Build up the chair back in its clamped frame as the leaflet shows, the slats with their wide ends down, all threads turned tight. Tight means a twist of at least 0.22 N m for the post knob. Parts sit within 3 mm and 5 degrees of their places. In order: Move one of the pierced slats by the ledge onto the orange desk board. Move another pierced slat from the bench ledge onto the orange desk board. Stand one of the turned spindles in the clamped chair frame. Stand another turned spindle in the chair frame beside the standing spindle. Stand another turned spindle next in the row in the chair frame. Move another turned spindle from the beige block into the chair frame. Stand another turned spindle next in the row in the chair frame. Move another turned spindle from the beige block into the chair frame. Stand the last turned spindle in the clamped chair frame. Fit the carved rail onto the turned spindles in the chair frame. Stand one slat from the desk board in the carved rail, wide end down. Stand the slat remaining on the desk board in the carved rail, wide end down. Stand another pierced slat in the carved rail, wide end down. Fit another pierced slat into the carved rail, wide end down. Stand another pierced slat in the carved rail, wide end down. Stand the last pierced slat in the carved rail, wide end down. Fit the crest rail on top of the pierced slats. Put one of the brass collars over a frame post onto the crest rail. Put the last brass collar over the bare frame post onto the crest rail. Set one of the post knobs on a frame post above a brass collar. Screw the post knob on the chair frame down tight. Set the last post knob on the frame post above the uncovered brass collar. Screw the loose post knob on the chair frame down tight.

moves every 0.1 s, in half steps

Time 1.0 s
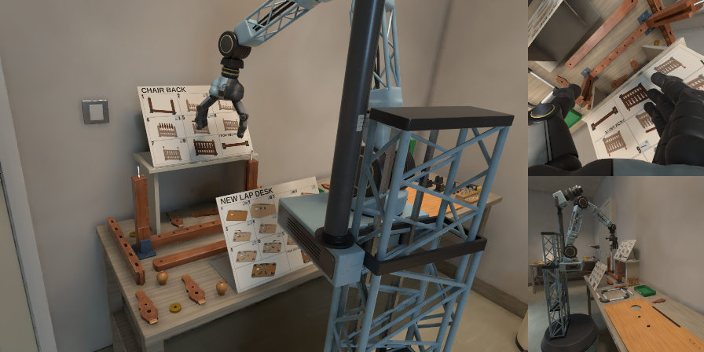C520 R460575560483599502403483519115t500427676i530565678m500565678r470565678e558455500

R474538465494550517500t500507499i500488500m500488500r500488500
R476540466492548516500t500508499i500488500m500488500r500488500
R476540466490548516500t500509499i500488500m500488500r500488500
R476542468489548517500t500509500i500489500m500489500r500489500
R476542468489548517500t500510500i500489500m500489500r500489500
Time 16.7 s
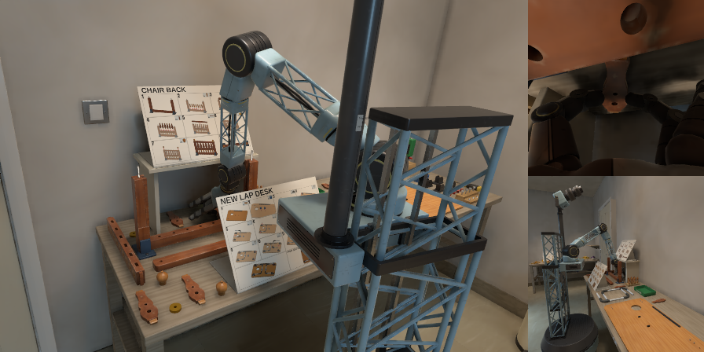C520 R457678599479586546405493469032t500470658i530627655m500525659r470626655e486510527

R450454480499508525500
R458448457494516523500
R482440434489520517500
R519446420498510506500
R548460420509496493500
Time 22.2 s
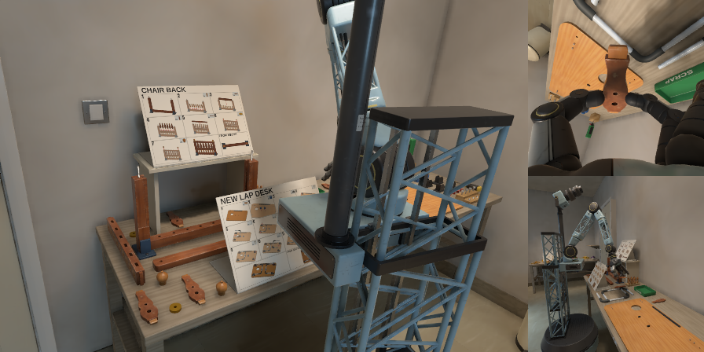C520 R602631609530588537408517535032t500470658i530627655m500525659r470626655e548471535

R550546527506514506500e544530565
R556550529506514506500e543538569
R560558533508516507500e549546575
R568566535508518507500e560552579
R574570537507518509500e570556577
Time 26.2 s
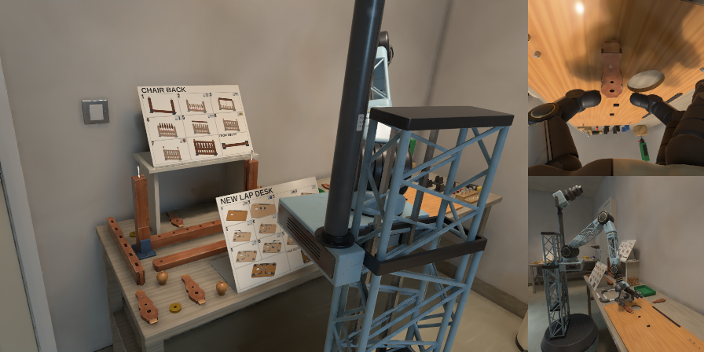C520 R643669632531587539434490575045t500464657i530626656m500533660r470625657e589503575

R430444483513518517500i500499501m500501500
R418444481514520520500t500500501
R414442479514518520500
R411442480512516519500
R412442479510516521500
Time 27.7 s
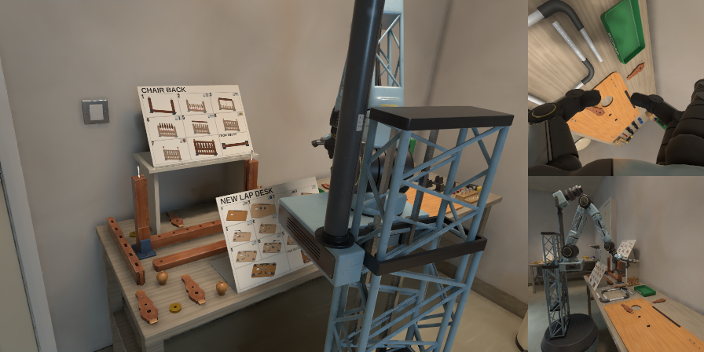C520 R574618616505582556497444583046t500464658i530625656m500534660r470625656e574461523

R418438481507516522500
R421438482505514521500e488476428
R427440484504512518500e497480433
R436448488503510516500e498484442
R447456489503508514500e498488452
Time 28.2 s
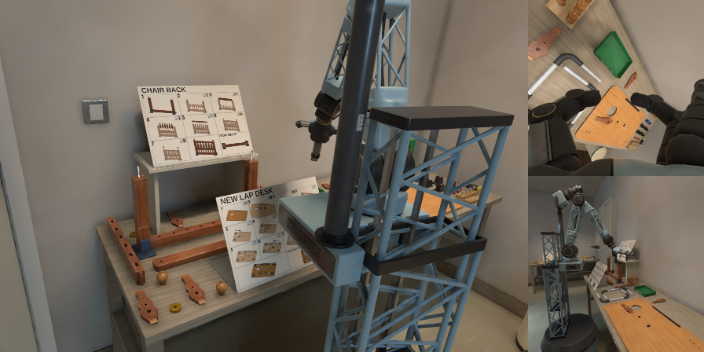C520 R555603611499580560517441579046t500464658i530625656m500534660r470625656e570454504

R452460491502508511500e499490457
R452462491503508510500
R446468491502508507500
R445476488500506506500
R447484489500506506500
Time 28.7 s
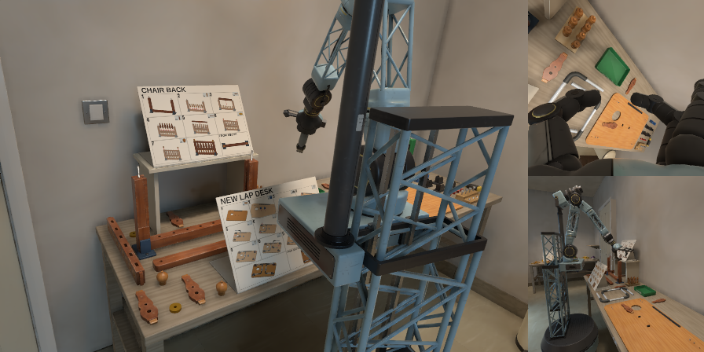C520 R541595609497579561527442577046t500464658i530625656m500534660r470625656e569452495

R439486480500508506500
R421488465498508506500
R411490453499504508500
R413490441498502512500
R418492434498498512500
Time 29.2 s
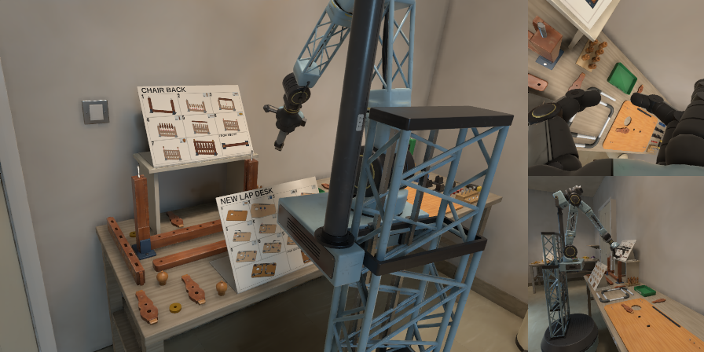C520 R519591597493579560535445576046t500464658i530625656m500534660r470625656e567452489

R418498432498496510500
R417510436497496508500
R418520438496496505500
R418530438495494502500
R421536437494492500500
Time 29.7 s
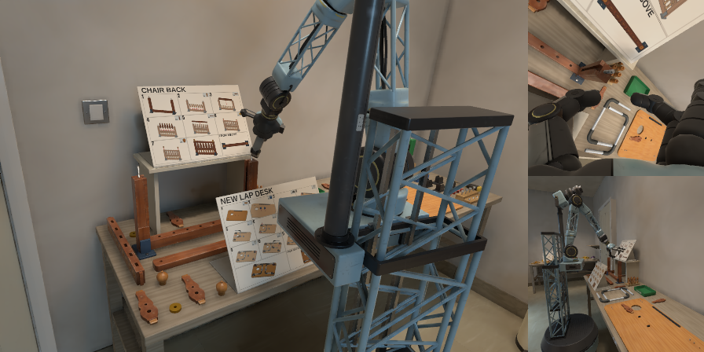C520 R496596579487580558535449578046t500464658i530625656m500534660r470625656e563452488

R424542438494492500500
R428546440494492500500
R431552439494490498500
R433556439494488498500
R435558440494488498500
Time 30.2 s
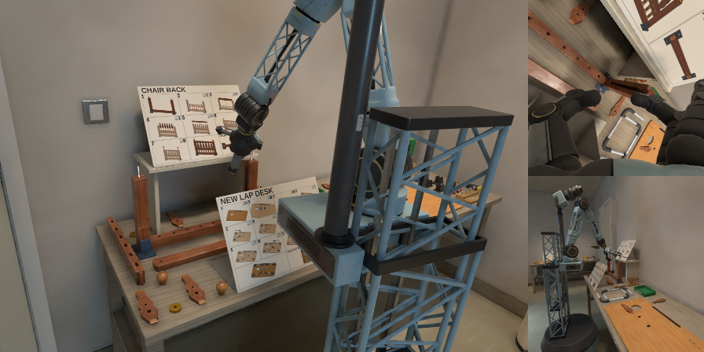C520 R477610562484583553527452583046t500464658i530625656m500534660r470625656e549456497

R435558440496488499500
R436560441498488499500e426528522
R441564440497488501500
R452576451497488501500
R466588471498490499500
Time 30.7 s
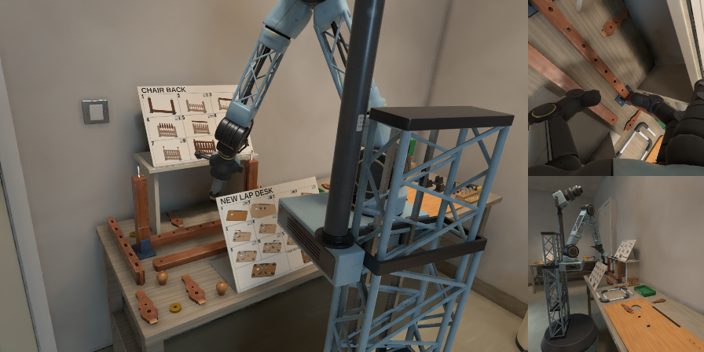C520 R461629547480584550517453587046t500464658i530625656m500534660r470625656e529465504

R467594498499492497500e410560544
R461590524500494500500e416566550
R455580543500498506500e433568567
R447570557496506518500
R439560563492512527500
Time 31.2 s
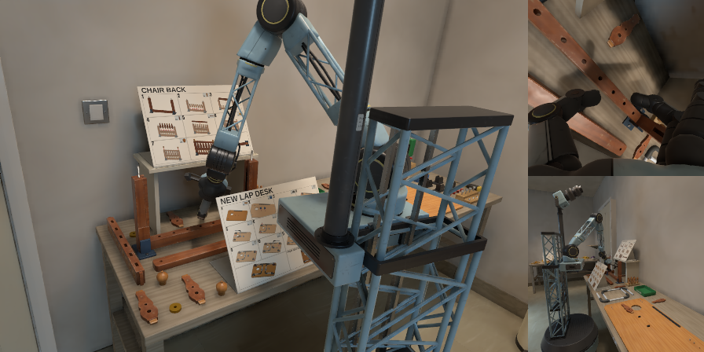C520 R448652556474584548520456587046t500464658i530625656m500534660r470625656e508483521

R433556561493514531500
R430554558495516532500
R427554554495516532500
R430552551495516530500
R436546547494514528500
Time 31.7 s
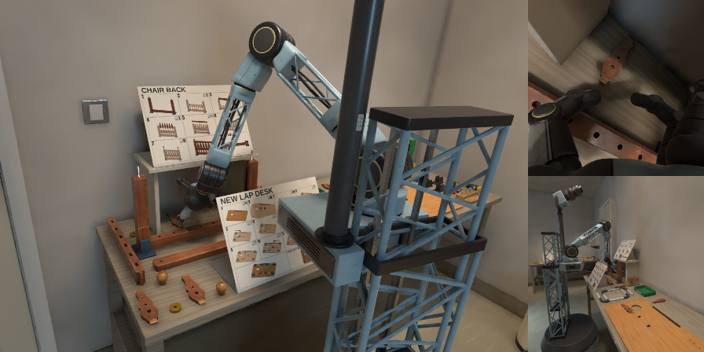C520 R429667570460578548543469585046t500464658i530625656m500534660r470625656e503504544

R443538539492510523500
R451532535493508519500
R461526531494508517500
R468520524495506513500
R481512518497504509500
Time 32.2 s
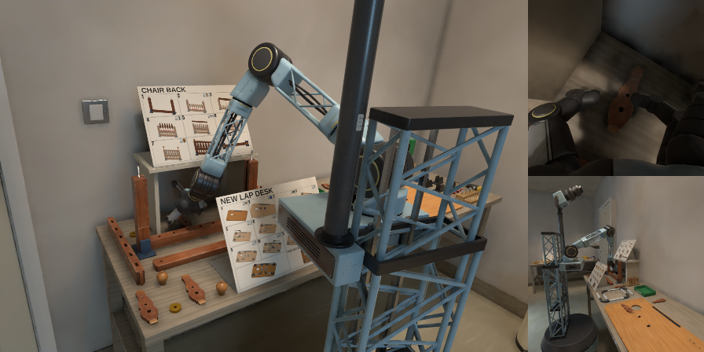C520 R417675578453575547553481583046t500464658i530625656m500534660r470625656e503519557

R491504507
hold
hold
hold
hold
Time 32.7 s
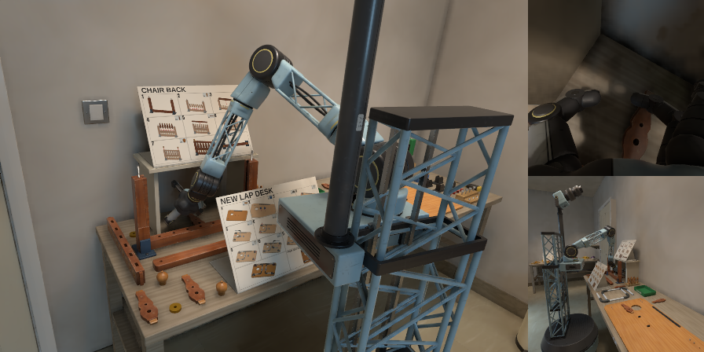C520 R417676578452574547553482583046t500464658i530625656m500534660r470625656e504521558

R511498504497510501500
R522496510495520502500
R529496515494528504500
R532496516495532507500
R531496514496532505500
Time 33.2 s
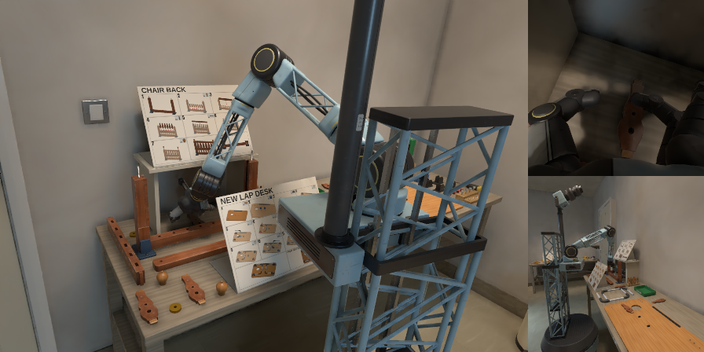C520 R424675581460574553571488570046t500464658i530625656m500534660r470625656e505520559

R528496512496530505500
R520496509498524506500
R516498508499518504500
R509498503
hold
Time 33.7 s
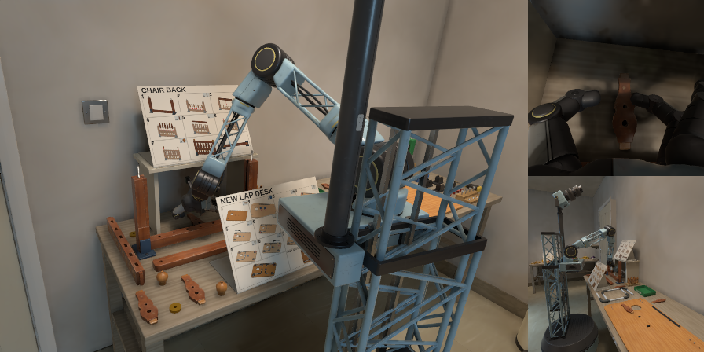C520 R428674583466574558582492557046t500464658i530625656m500534660r470625656e505520559

hold
hold
R516500497494502498500
R531500496488502493500
R537498497486502493500
R531500496488502493500
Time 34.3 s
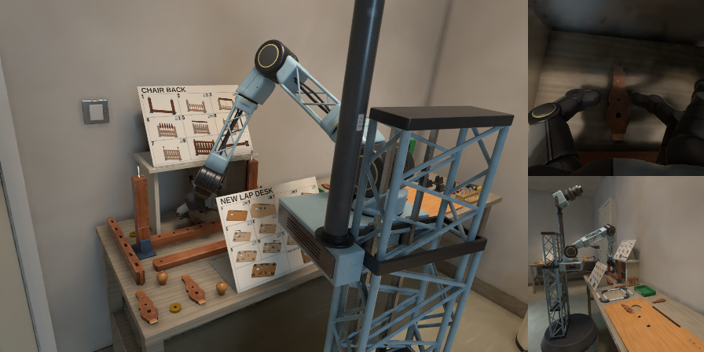C520 R434674583470579553582493557046t500464658i530625656m500534660r470625656e509517560

R518500498491500495500
hold
hold
hold
R502518501500498500500
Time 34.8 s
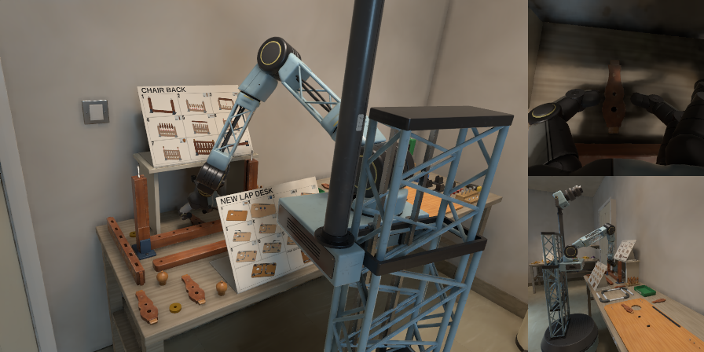C520 R436674582472582550582493557046t500464658i530625656m500534660r470625656e510515559

R502536501
R502538501500496500500
R503528499
R504516499
hold
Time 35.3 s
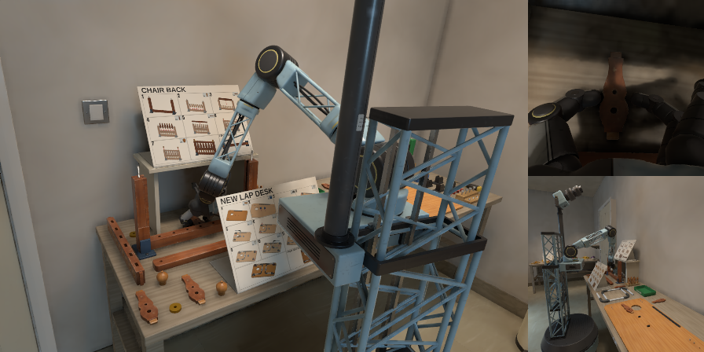C520 R436682582471582550581493559046t500464658i530625656m500534660r470626656e508522563

Rr500499501
R500500500
hold
R500502500r500498502
R500506500
R499508502r500498501
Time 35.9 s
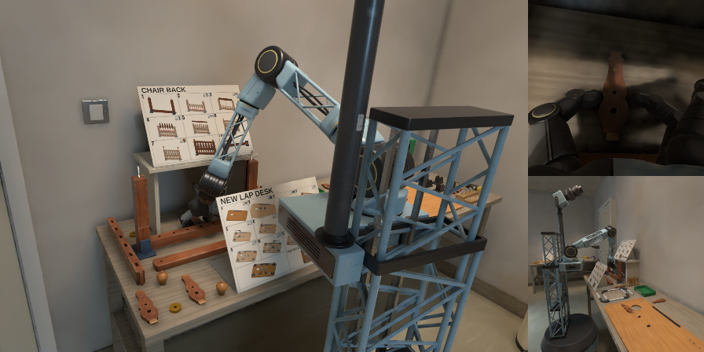C520 R436682582471582550581493559046t500464658i530625656m500534660r470626656e508522563

R500500500500500500500r500497502
hold
R500500500r500497502
Rr500499501
R500500500499500502500
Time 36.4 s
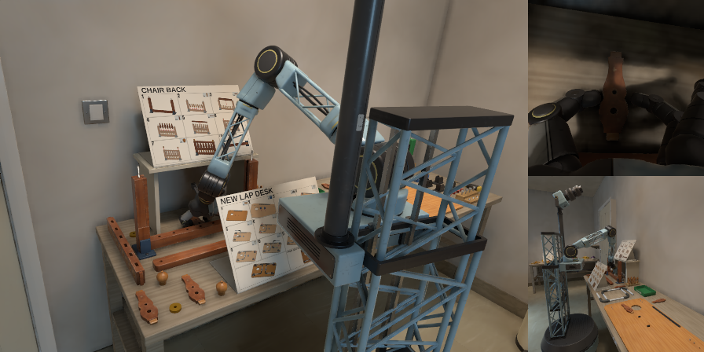C520 R436682582472582550580492559046t500464658i530625656m500534660r470625656e508522562

R500500500r500500501
Rt500501500m500498500
Rt500504500m500495500
hold
Rm500495500r500499501
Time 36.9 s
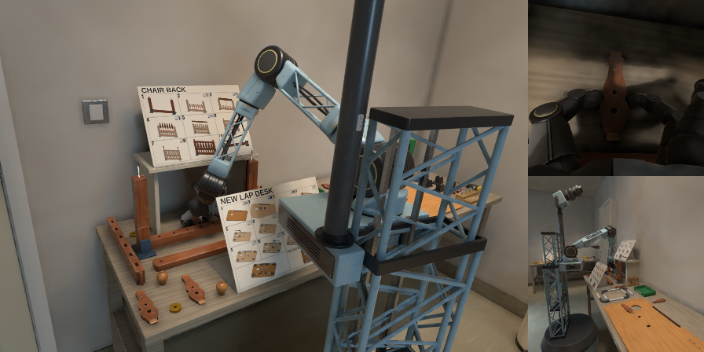C520 R436682582471582550580492559039t500467658i530625656m500529660r470626656e508522562

Rt500505500m500495500
Rt500505500m500495500
Rm500495501
Rt500499500m500499500
Rt500503498i500496503m500494497r500497503
Rt500506496i500493506m500488494r500493506
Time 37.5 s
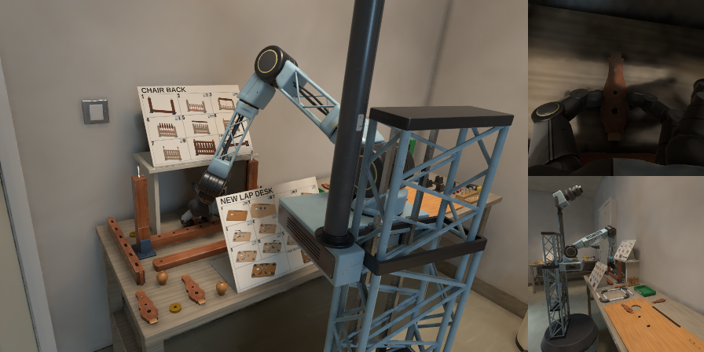C520 R436682582471582550581492559033t500469658i530623658m500526660r470625656e508521562

Rt500509496i500493506m500485493r500490508
Rt500509496i500492506
Rt500511496i500492506m500484493r500493506
Ri500492506r500492506
R497502501499500504500i500492505
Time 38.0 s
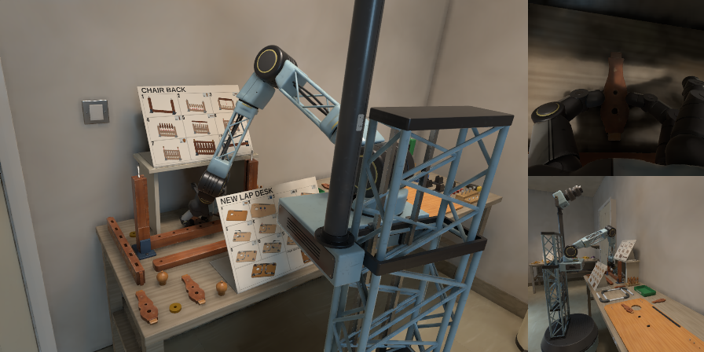C520 R437682582472582550580491559032t500470658i530612667m500526660r470622659e508521562

Ri500492505m500483492
Ri500492505
Ri500508495r500505495
Ri500509494r500507493
R500504500i500509494r500508493
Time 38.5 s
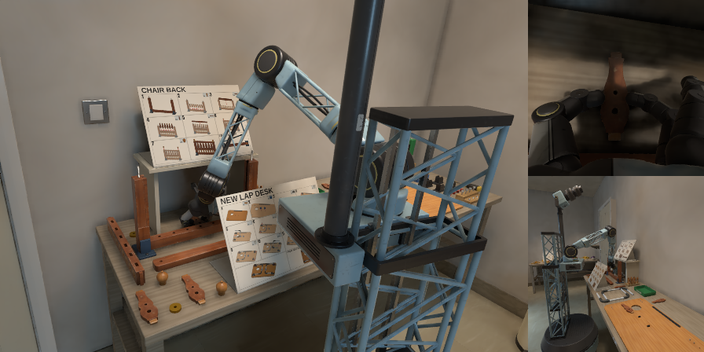C520 R436682582471582550580492559032t500470658i530613666m500526660r470626655e508521562

Ri500509493r500503497
Ri500509493
Ri500508493r500498502
Ri500507494r500503497
R500502500
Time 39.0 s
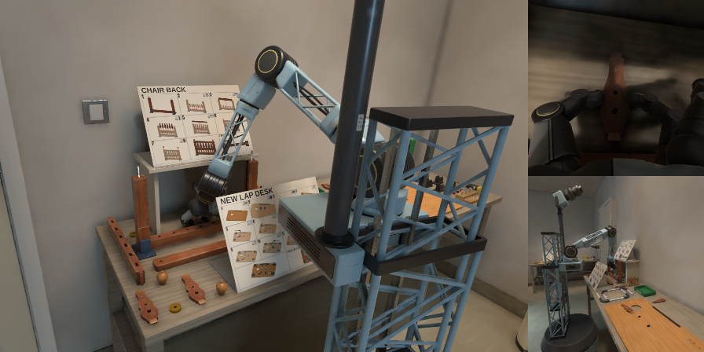C520 R436682582471582550581493559032t500470658i530624657m500526660r470627655e508522563

Ri500502498
Ri500502499r500503497
Rr500503497
Rr500502498
Rr500499500
R500496500r500499501
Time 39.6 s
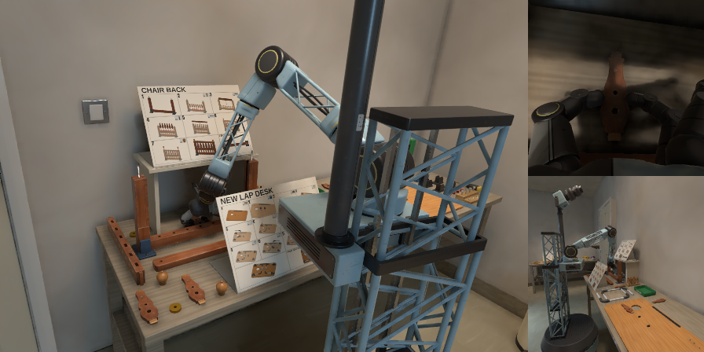C520 R436682582471582550581493559032t500470658i530626655m500526660r470629652e508522563

R499478497498500499500
R495456492496502499500
R489438477492504497500
R487434459492504497500
R499446438499502502500
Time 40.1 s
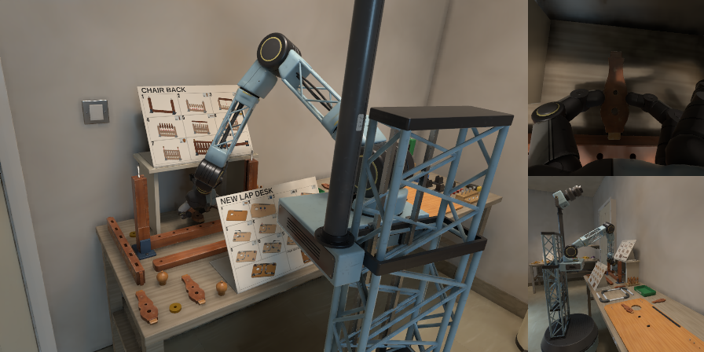C520 R435670578473584547582495557032t500470659i530626655m500526660r470629653e510510556

R515460423505500504500
R527456420506498500500
R534438431504500495500
R545422457499502491500
R554412481495502490500
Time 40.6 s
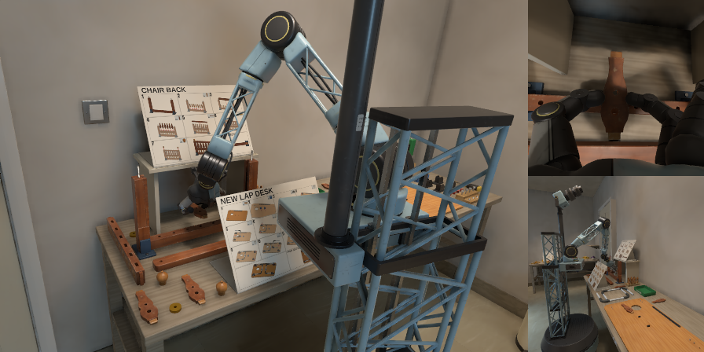C520 R442655560474583549582492557032t500470659i530626655m500526660r470629653e513495544

R555406495495502490500
R552404498498504489500
R551404501498506487500
R549404505500506487500
R552412508499506491500
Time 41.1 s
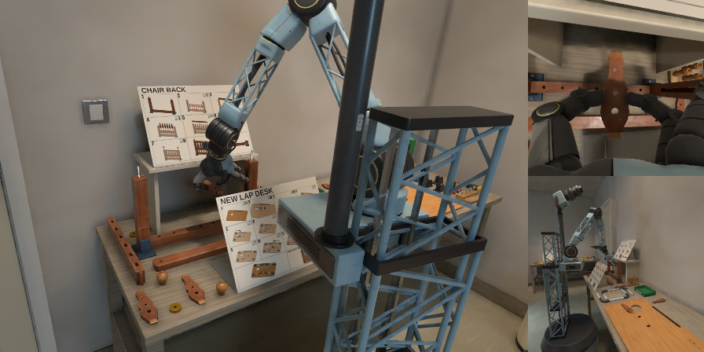C520 R456629559484586549583485554032t500470659i530626655m500526660r470629653e531471525

R557420512498506493500
R563430519498506495500
R568436523497506497500
R575442527497506497500
R582444532499506497500
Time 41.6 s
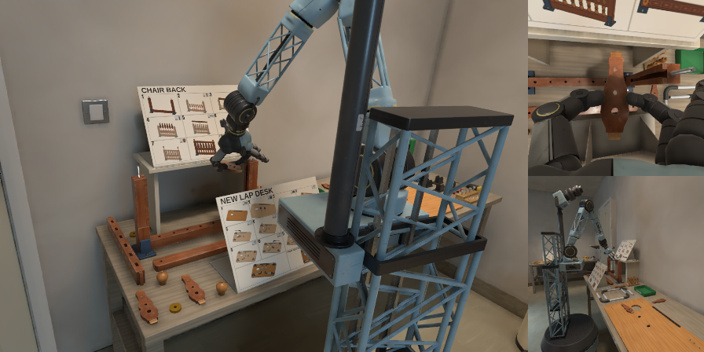C520 R474610564489587548585483550032t500470659i530626655m500526660r470629653e551459509

R586444533499504497500
R582442532501504496500
R574448529501504496500
R569456527501504496500
R578464532502506494500
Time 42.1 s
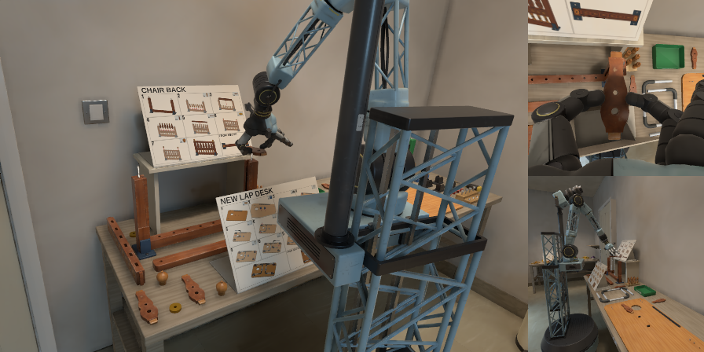C520 R496596572492587548586481547032t500470659i530626655m500526660r470629653e566452490

R586470540503508497500
R591480548503508499500
R594490551503506499500
R593500553502506501500
R593506555501506503500
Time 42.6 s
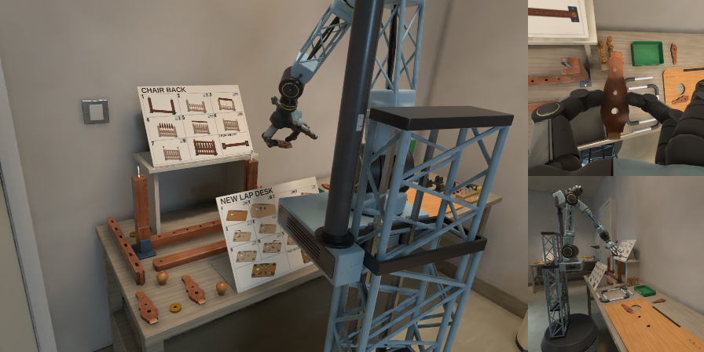C520 R521592585496587550589480542032t500470659i530626655m500526660r470629653e571451482

R592508557501506503500
R595510556501506503500
R594516551499506504500
R594522547499508504500
R594528545499508502500
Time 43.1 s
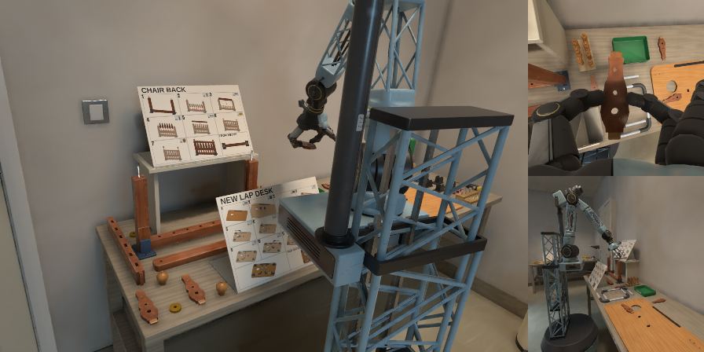C520 R546596599495587549592484537032t500470659i530626655m500526660r470629653e574451489

R596532541497510501500
R596534541499510502500
R596536539499510502500
R595538532499512502500
R594542528502514501500
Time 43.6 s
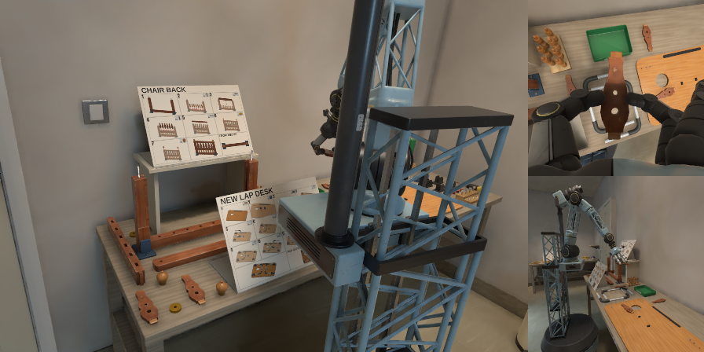C520 R572607610498588548595487529032t500470659i530626655m500526660r470629653e582455505

R593544525503516499500
R593546525501516498500
R596546524501518498500
R596546524500520500500
R590546527500520500500
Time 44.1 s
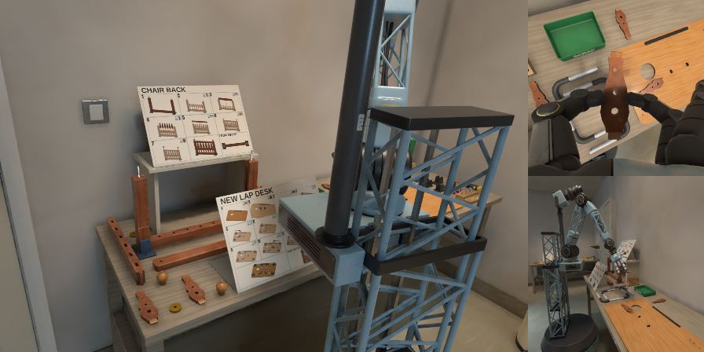C520 R598620616505588548598487514032t500470659i530626655m500526660r470629653e584461523

R592548527501522498500
R590552528501522498500
R588552528501522498500
R591552525503524499500
R588554526503524499500
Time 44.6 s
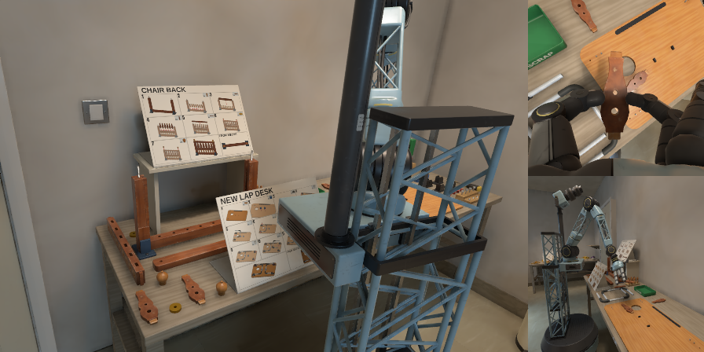C520 R623634623515588546599487493032t500470659i530626655m500526660r470629653e586472543

R586556527503522499500
R589556526503524499500
R587556525505524498500
R585558524505522498500e494570574
R584558526505522498500e499574572
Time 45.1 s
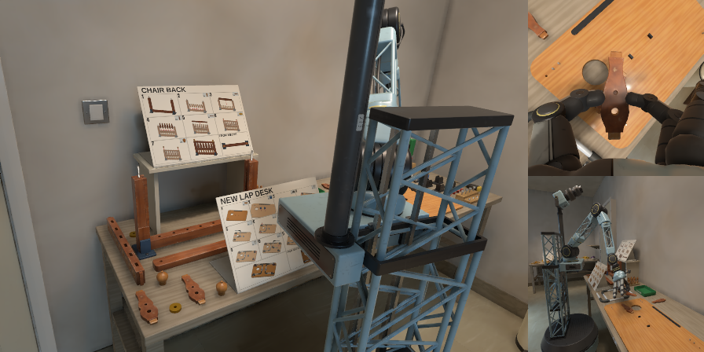C520 R648650630525586544595487473032t500470659i530626655m500526660r470629653e590488562

R586558527507524498500e508576565
R583558528509524499500e514578560
R580558527508522501500e508582560
R574556525508520501500e508578554
R564550523509518499500e511572545
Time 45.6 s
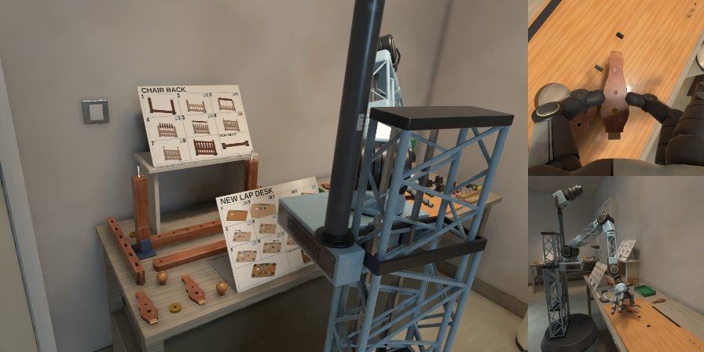C520 R671666637533584543588490453032t500470659i530626655m500526660r470629653e596508577

R555542518507514498500e501566539
R543538516506512500500e497560533
R522536510
R508530503
R499516502
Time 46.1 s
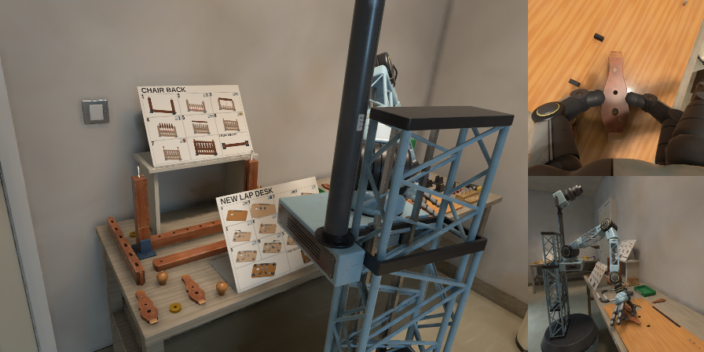C520 R681676640537582544583492445032t500470659i530626655m500526660r470629653e598522585

hold
hold
hold
hold
R500500500
R500504500
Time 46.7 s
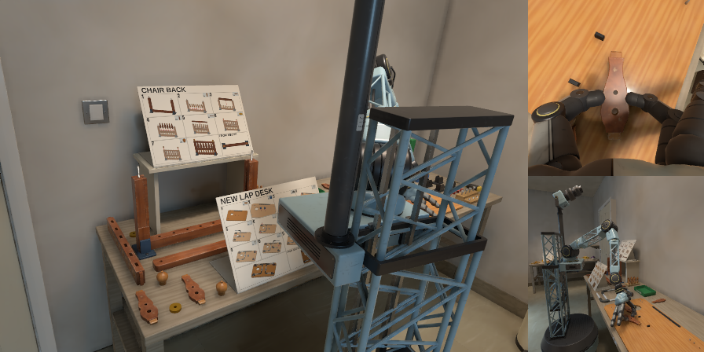C520 R680677641537582544583492445032t500470659i530626655m500526660r470629653e597523585

R500506500
R500506500
R500506500
R500506500
R500500500
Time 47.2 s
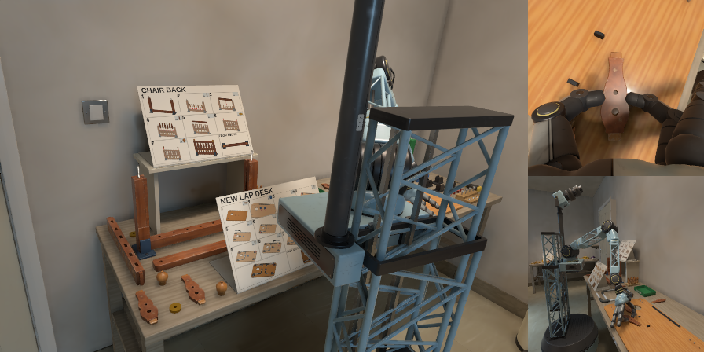C520 R680678641537582544583492445032t500470658i530626655m500526660r470629653e597524586

hold
hold
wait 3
R498500499500502500500t500508497m500487494r500498502
Rt500503499m500495498r500499501
Rt500499500m500501500r500500499
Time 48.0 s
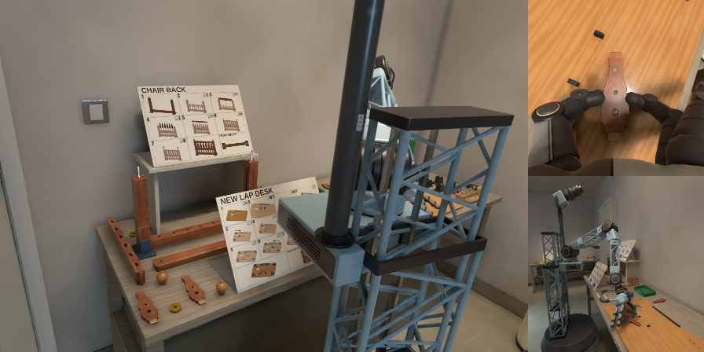C520 R680678641537582544583492445032t500470659i530626655m500526660r470628654e597524586

R500500500501498498500r500501499
Rt500498500
R501496498500500500500t500498500m500502500
R503478499t500496500m500504500
R498458499t500494500m500507500r500498502
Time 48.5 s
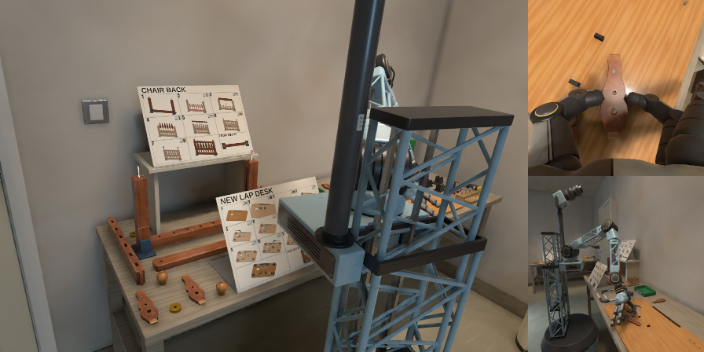C520 R680675641537582544583492445038t500467658i530626655m500529660r470629653e597523585

R475450497t500496500i500499501r500497503
R453454496r500497503
R445462493r500497503
R449468494i500499501e442472490
R459474496e450480492
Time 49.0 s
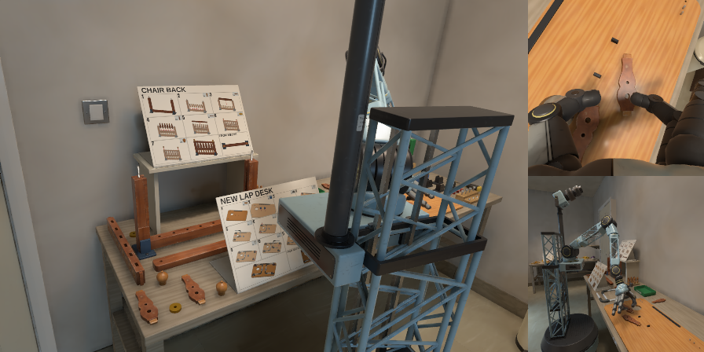C520 R669664639537582544583492445046t500464658i530625656m500534660r470626656e586512581

R469478497
R482490498
hold
hold
hold
R500498500
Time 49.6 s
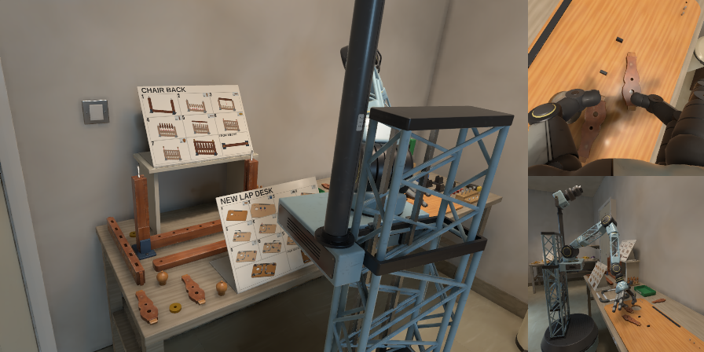C520 R665662639537582544583492445046t500464658i530625657m500534660r470625657e581510580

Rt500494507m500507506
Rt500477517m500524516
Rt500459519m500544518
Rt500452512m500548511
Rt500467504
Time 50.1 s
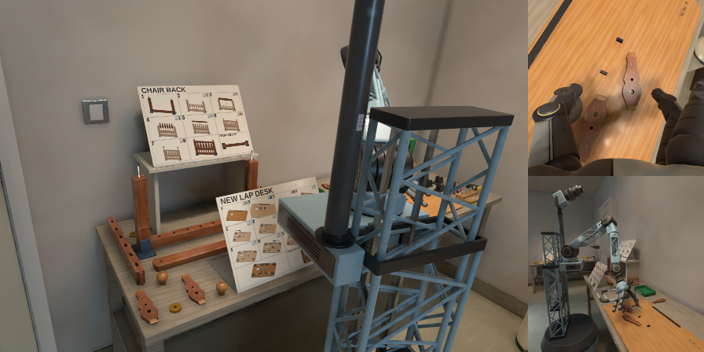C520 R665662639537582544583492445139t500420679i530625657m500582680r470625657e581510580

Rt500482498
Rt500492497m500504499
hold
R498500499498498499500t500498499m500499500
R488498498494490498500t500503500m500495500
